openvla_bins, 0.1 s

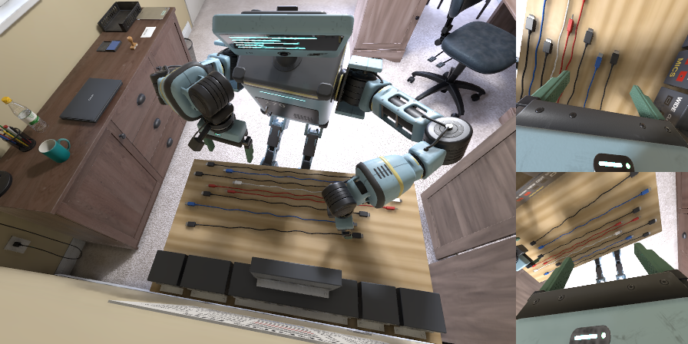R -78 -56 679, 8 50 86, -93 -28 25, 110. L 296 156 813, 40 40 82, -3 90 -43, 110. Base. Camera 932, -8 -50 -86

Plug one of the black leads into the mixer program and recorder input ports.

128 128 128 128 128 128 255 133 129 123 124 136 126 255 128 128 128
